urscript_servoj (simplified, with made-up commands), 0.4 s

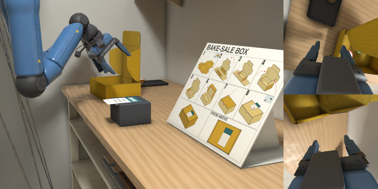R joints -36 -6 139 -25 -93 -64, 448 -68 1038, 71 -1 -70, 70 -1 71, 86. L joints 14 3 123 8 -102 -8, 500 289 963, 42 -4 -91, 4 -100 7, 70. Torso joints 705. Base. Camera -77 -1403 1196, 41 89 -20, 91 -42 -1
right: servoj([-0.6198, -0.1017, 2.4229, -0.4356, -1.6303, -1.1184])
right: rq_move(22)
left: servoj([0.2471, 0.0574, 2.1398, 0.1480, -1.7816, -0.1330])
left: rq_move(64)
set_torso([0.705])
set_base([0.000, 0.000, 0.0000])

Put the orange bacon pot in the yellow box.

right: servoj([-0.6203, -0.1027, 2.4235, -0.4363, -1.6295, -1.1177])
left: servoj([0.2799, 0.2923, 1.8203, 0.1999, -1.7084, -0.3224])
left: rq_move(37)
set_base([0.000, 0.000, 0.0005])
